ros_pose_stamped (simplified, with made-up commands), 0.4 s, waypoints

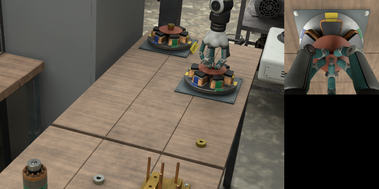R 357 -137 958, -1 0 -100, 82 58 0, 28, tips 0 -24 144, 22 -7 144, 12 18 144, -13 18 144, -21 -7 145. Base. Camera 129 1565 1707, 26 -84 -47, -94 -32 6
pose: {position: {x: 0.3575, y: -0.1366, z: 0.9580}, orientation: {x: -0.460, y: -0.888, z: 0.000, w: 0.003}}
gripper: {position: 0.0284}
thumb: {thumb_x: 0.0000, thumb_y: -0.0236, thumb_z: 0.1444}
index: {index_x: 0.0218, index_y: -0.0074, index_z: 0.1440}
middle: {middle_x: 0.0122, middle_y: 0.0176, middle_z: 0.1442}
ring: {ring_x: -0.0127, ring_y: 0.0175, ring_z: 0.1441}
little: {little_x: -0.0214, little_y: -0.0074, little_z: 0.1446}
base: {forward: 0.0000, left: 0.0000, turn_left: 0.000}

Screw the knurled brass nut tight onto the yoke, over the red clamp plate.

pose: {position: {x: 0.3579, y: -0.1335, z: 0.9981}, orientation: {x: -0.457, y: -0.889, z: 0.000, w: 0.000}}
gripper: {position: 0.0409}
thumb: {thumb_x: 0.0000, thumb_y: -0.0291, thumb_z: 0.1462}
index: {index_x: 0.0271, index_y: -0.0090, index_z: 0.1458}
middle: {middle_x: 0.0167, middle_y: 0.0237, middle_z: 0.1461}
ring: {ring_x: -0.0170, ring_y: 0.0236, ring_z: 0.1460}
little: {little_x: -0.0277, little_y: -0.0089, little_z: 0.1460}
base: {forward: 0.0007, left: 0.0007, turn_left: 0.000}
